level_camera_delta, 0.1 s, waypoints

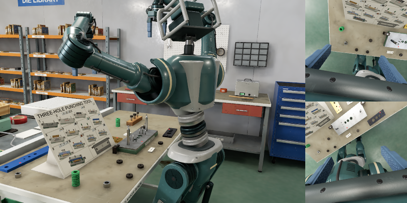R 23 -53 1451, 0 100 0, 64 0 76, 109. L -274 115 1080, 0 100 -1, 44 1 90, 110. Base. Camera 561, 1 21 98, 100 -2 0

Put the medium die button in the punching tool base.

R496532519500500500463 L469518493501500499460 B501500500
